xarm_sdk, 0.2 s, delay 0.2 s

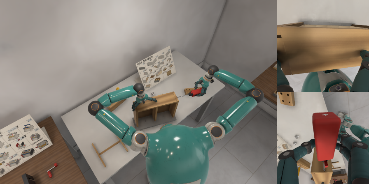R 438 -286 275, -4 25 -97, -98 -19 -1, 35, tips 0 -22 142, 12 30 147, -12 29 147. L 376 143 264, 4 -19 -98, 14 -97 19, 126, tips 0 92 134, 12 -93 134, -12 -93 134. Base. Camera -337 269 1403, 60 -7 -80, -13 -99 -2
right.set_servo_cartesian([437.5, -285.9, 275.0, -179.2, 14.4, -78.7])
right.set_gripper_position(233)
right.move_thumb(0.0, -22.2, 142.4)
right.move_index(11.5, 29.6, 147.5)
right.move_middle(-11.5, 29.4, 147.4)
left.set_servo_cartesian([376.1, 143.2, 263.9, 169.1, -0.7, 8.4])
left.set_gripper_position(850)
left.move_thumb(0.0, 91.8, 134.5)
left.move_index(11.5, -93.4, 133.7)
left.move_middle(-11.5, -93.3, 133.8)
base.move(0.0, 0.0, 0.0)

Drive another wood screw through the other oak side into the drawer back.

right.set_servo_cartesian([436.6, -276.9, 277.0, -179.2, 14.9, -78.8])
right.set_gripper_position(133)
right.move_thumb(0.0, 15.7, 120.4)
right.move_index(11.5, -10.2, 129.9)
right.move_middle(-11.5, -10.4, 129.8)
left.set_servo_cartesian([376.3, 139.9, 263.6, 168.9, -0.7, 8.3])
left.move_thumb(0.0, 92.2, 134.7)
left.move_index(11.5, -85.4, 138.7)
left.move_middle(-11.5, -85.4, 138.7)
base.move(0.1, 0.1, 0.0)
